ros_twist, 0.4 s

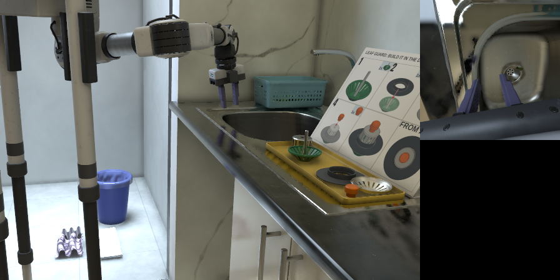R 615 -308 910, 15 -7 -99, 85 -49 17, 36. Base. Camera -650 -1031 1196, 81 51 -28, 54 -84 4

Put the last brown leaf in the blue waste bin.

twist: {linear: {x: 0.033, y: -0.201, z: -0.109}, angular: {x: 0.02, y: 0.21, z: 0.03}}
gripper: {position: 0.036}
cmd_vel: {linear: {x: 0.000, y: 0.000}, angular: {z: 0.000}}
